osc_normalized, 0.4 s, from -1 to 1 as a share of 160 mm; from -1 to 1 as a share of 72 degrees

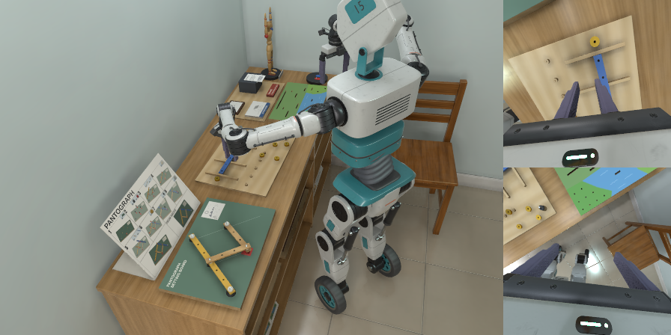R 417 -143 331, 0 0 -100, 0 -100 0, 128. L 455 426 100, 0 -1 -100, 89 46 0, 36. Base. Camera -918 1071 1344, 66 -36 -66, -53 -84 -8

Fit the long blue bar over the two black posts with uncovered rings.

[0.000, 0.000, 0.000, 0.000, 0.000, 0.000, -1.00, 0.497, -0.318, -0.011, -0.005, 0.000, 0.091, 0.44, 0.000, 0.000, 0.000]
